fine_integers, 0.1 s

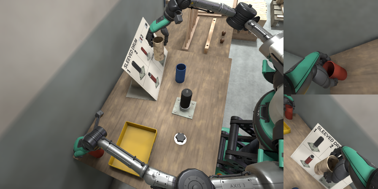R 633 -181 267, 0 1 -100, 94 34 0, 48, tips 15 14 124, 21 78 126, 4 77 126, -12 70 122, -28 72 109. L 760 371 94, 0 -1 -100, -94 -34 1, 51, tips 15 -13 124, 21 -79 126, 4 -79 126, -13 -79 122, -28 -79 109. Base. Camera 382 411 775, 33 -46 -82, -90 -40 -14
63300,-18110,26748,-18065,-25612,-33,4789,1519,1444,12444,2150,7787,12554,372,7679,12565,-1234,7014,12172,-2801,7199,10929,76027,37064,9355,25667,-17993,20,5142,1478,-1281,12446,2136,-7932,12590,356,-7913,12559,-1255,-7853,12203,-2754,-7908,10935,0,0,0

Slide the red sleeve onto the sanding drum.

63322,-18089,26726,-18062,-25611,-28,3264,1619,3650,12046,2045,6457,12350,415,6789,12365,-1236,6978,12175,-2794,7185,10928,76072,37112,9250,25665,-17983,5,3624,1580,-2337,12294,2085,-7660,12480,413,-7768,12458,-1257,-7530,12202,-2747,-7713,10931,10,3,2
